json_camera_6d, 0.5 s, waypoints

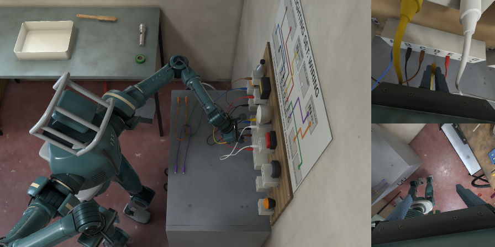R -243 344 1061, 1 52 85, -47 75 -46, 110. L 250 72 1590, 59 45 67, -3 84 -54, 11. Base. Camera 2421, -1 -52 -85
{"right": {"position": [-0.243, 0.344, 1.061], "rotation": [0.882, 0.397, -0.255, -0.472, 0.753, -0.458], "gripper": 0.110}, "left": {"position": [0.250, 0.072, 1.590], "rotation": [0.809, -0.291, -0.510, -0.034, 0.843, -0.536], "gripper": 0.011}, "base": [0.000, 0.000, 0.000]}

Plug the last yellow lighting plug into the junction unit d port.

{"right": {"position": [-0.243, 0.343, 1.062], "rotation": [0.882, 0.397, -0.255, -0.472, 0.753, -0.458], "gripper": 0.110}, "left": {"position": [0.250, 0.086, 1.598], "rotation": [0.810, -0.290, -0.509, -0.035, 0.843, -0.537], "gripper": 0.000}, "base": [0.000, 0.000, 0.000]}
